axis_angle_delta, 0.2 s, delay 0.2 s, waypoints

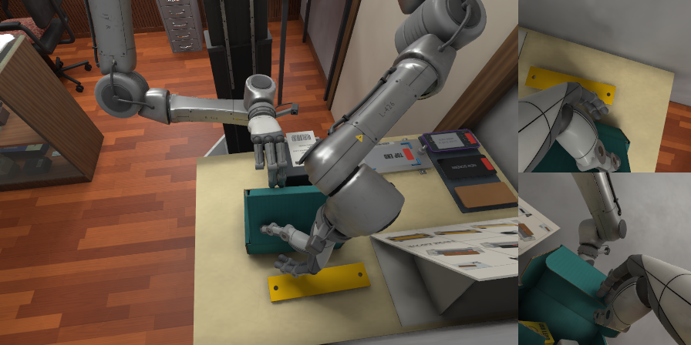R 532 -28 945, 78 -11 -62, 61 -9 79, 18, tips 16 33 134, 25 68 135, 7 66 135, -11 44 71. L 659 -63 898, -46 -68 -57, -56 -28 78, 70, tips 12 -8 134, 26 -94 135, 7 -94 135, -11 -44 71. Base. Camera 810 -116 1423, -54 10 -84, 22 98 -2

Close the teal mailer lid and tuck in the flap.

right position: -0.6 0.1 0.2; rotation: -0.05 1.00 -0.08 1.2; gripper: 2.0; thumb: 0.0 0.0 0.0; index: 0.0 0.0 0.0; middle: 0.0 0.2 0.1; ring: 0.0 0.0 0.0
left position: -0.4 0.0 -0.8; rotation: 0.17 -0.97 -0.19 0.8; gripper: 6.9; thumb: 0.1 -0.2 0.0; index: 0.0 0.0 0.0; middle: 0.0 0.0 0.0; ring: 0.0 0.0 -0.1
base: 0.0 0.0 0.0
